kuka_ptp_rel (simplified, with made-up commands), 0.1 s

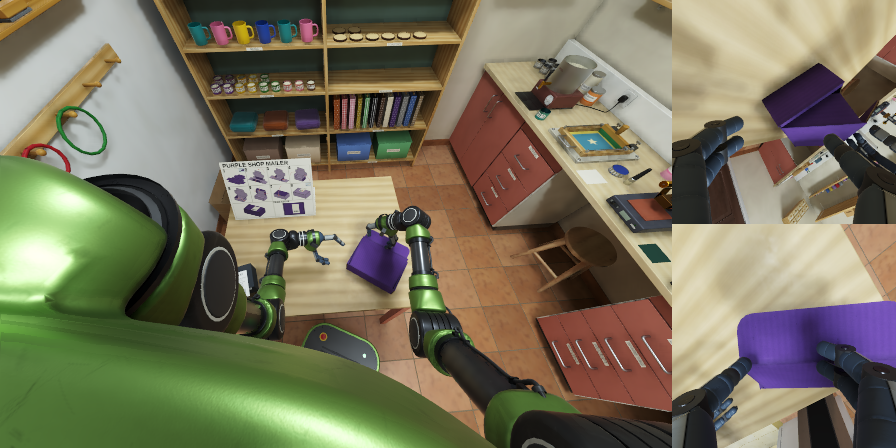R joints -18 17 74 42 -74 112, 549 19 966, -4 9 -99, -16 -98 -8, 70, tips 0 -44 145, 12 43 147, -12 43 146. L joints 28 -4 72 84 -81 99, 442 179 917, 12 -73 -67, 73 -39 56, 87, tips 0 53 146, 12 -52 147, -12 -52 146. Torso joints 822. Base. Camera 96 27 1812, 46 19 -86, 38 -93 0

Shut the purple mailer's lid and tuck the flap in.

L: GRIP(87.7)
